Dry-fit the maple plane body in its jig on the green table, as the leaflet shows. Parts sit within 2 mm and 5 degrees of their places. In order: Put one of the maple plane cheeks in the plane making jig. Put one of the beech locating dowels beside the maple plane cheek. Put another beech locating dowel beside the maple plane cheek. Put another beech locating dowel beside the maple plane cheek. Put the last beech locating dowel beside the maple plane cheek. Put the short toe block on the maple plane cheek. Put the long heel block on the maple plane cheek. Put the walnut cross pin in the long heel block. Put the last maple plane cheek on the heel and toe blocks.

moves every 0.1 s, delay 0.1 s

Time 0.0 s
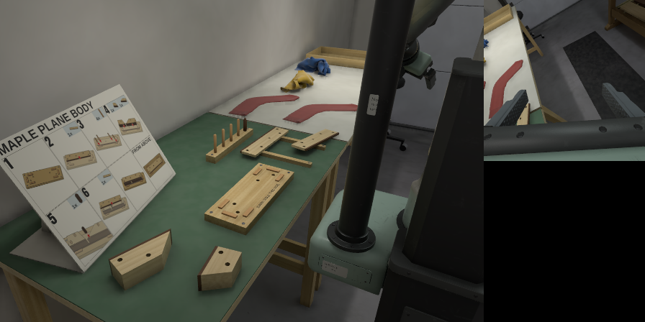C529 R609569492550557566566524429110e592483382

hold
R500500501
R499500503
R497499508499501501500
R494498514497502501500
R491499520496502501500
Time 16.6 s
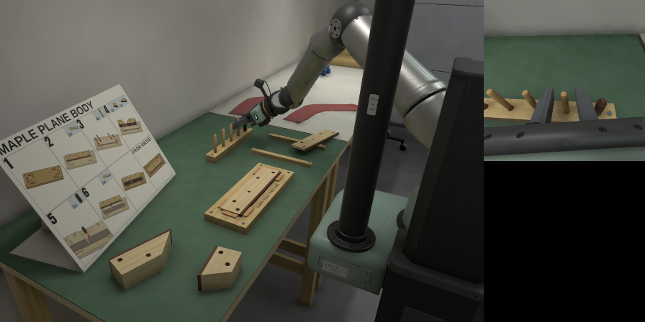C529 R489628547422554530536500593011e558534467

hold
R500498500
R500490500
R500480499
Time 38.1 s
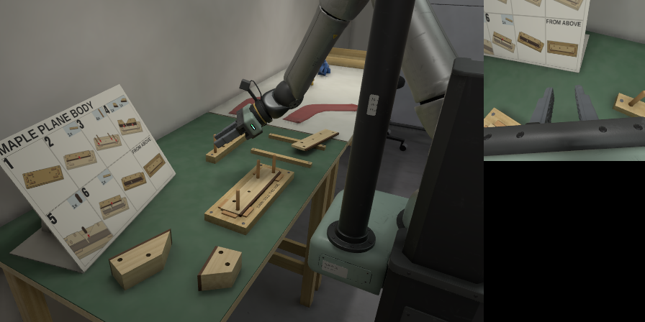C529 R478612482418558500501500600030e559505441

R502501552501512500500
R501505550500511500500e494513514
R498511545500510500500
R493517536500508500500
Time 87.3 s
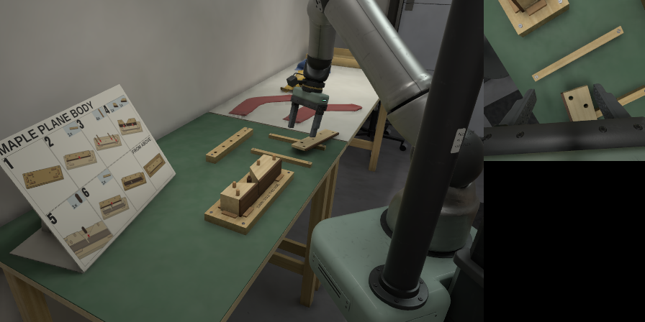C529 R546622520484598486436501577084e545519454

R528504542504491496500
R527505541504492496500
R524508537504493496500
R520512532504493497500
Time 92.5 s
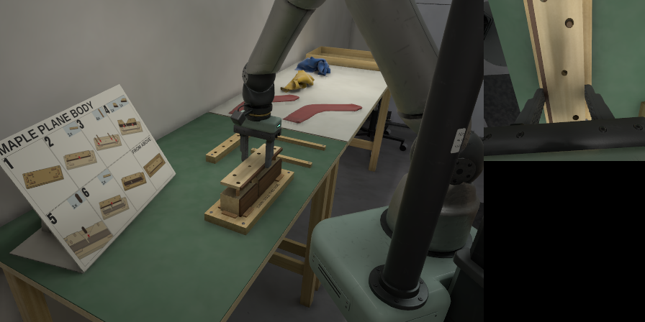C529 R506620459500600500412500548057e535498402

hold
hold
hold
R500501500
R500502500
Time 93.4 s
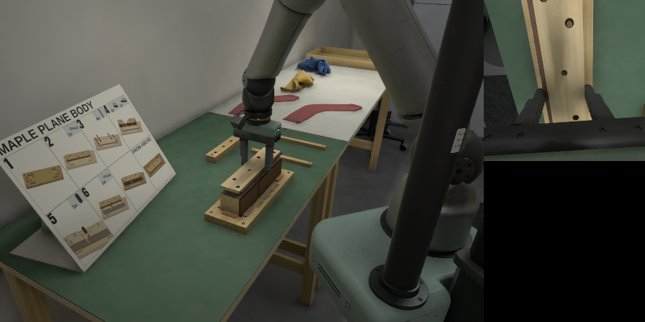C529 R506622459500600500412500548057e534499403

R500504500
R500505500
R500504500
R500504500
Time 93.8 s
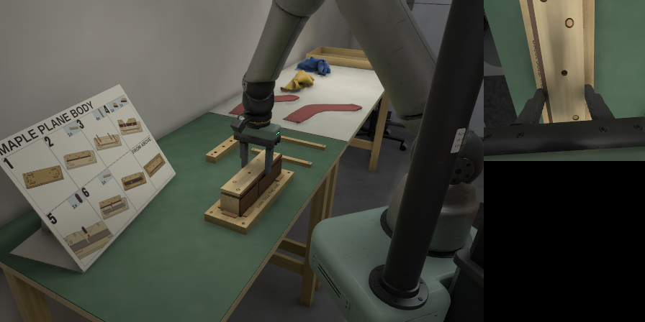C529 R506624459500600500412500548057e533500404

R500504500
R500504500
R501503500
R501500500
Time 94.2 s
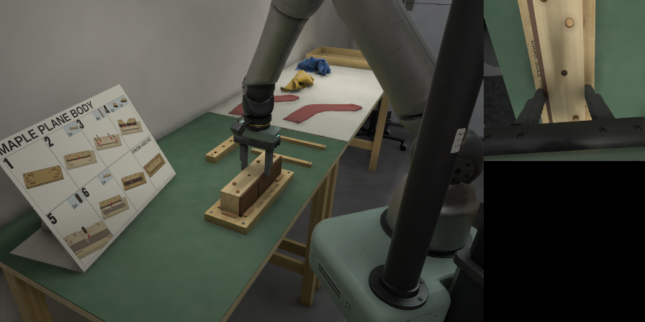C529 R506626459500600500412500548057e532500404

hold
hold
hold
hold
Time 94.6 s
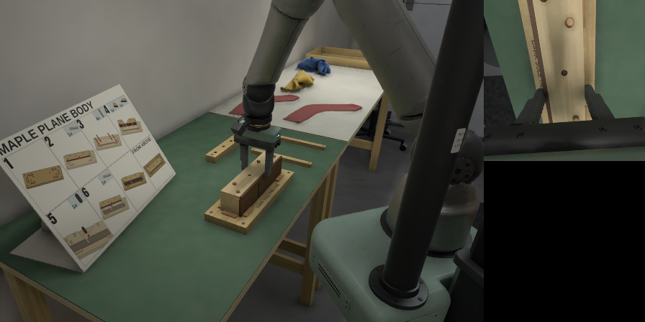C529 R506626459500600500412500548057e532500404

R500500500500500500533
hold
hold
hold
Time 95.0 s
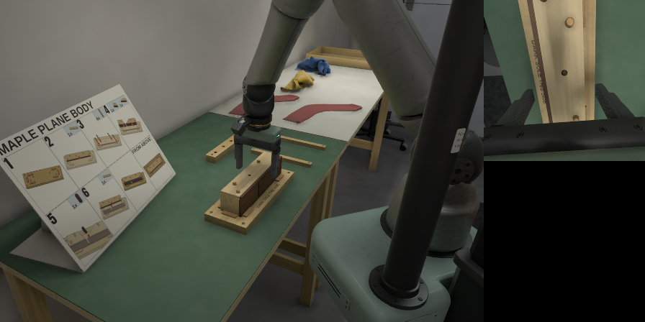C529 R506626459500600500412500548090e532500404

R500495500
R500487500
R500477499
R501466498
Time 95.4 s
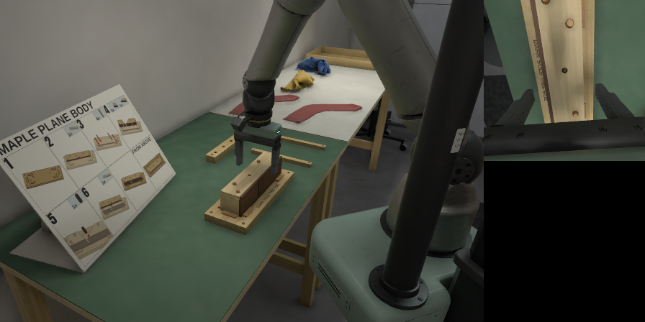C529 R506620459500600500412500548090e535498402

R506461495e526483484
R511462491
R512469490
R511479492
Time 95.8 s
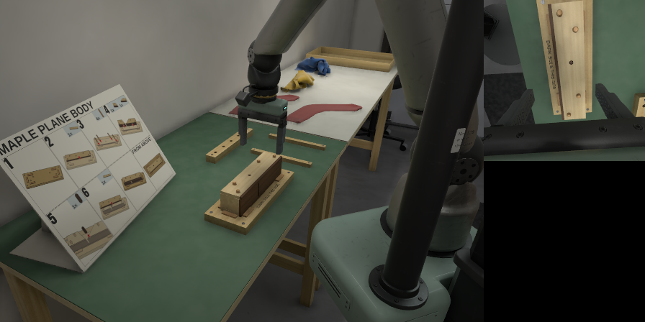C529 R510604456499600500412499548090e549490396

R507489495
R502496498
R500499500
hold
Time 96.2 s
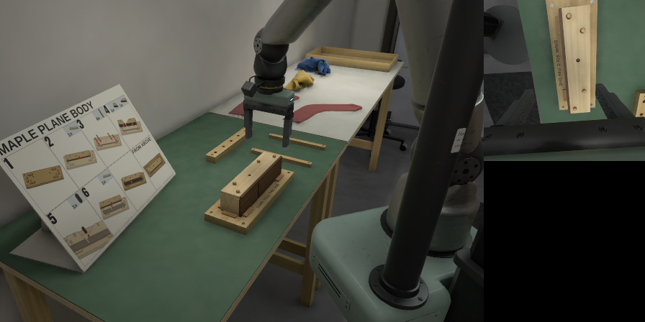C529 R512601454500600500412500548090e553488395

hold
hold
hold
hold
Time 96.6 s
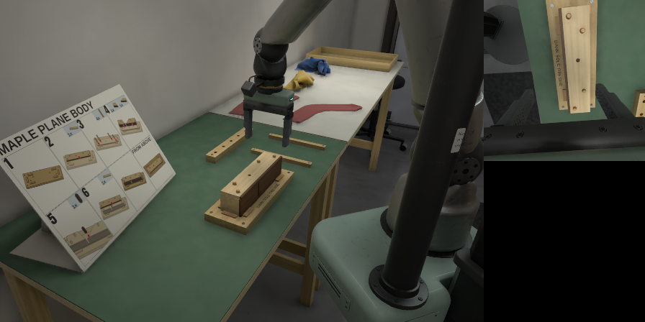C529 R512601454500600500412500548090e553488395

hold
hold
hold
hold
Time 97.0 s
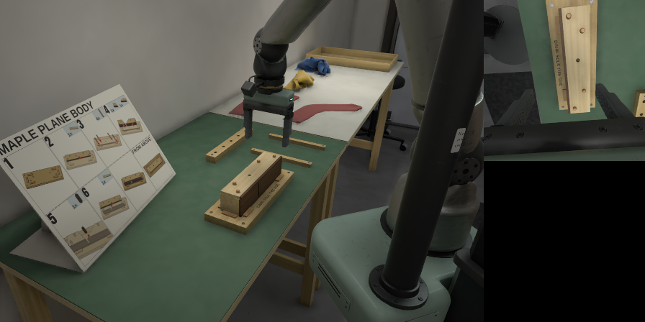C529 R512601454500600500412500548090e553488395

done
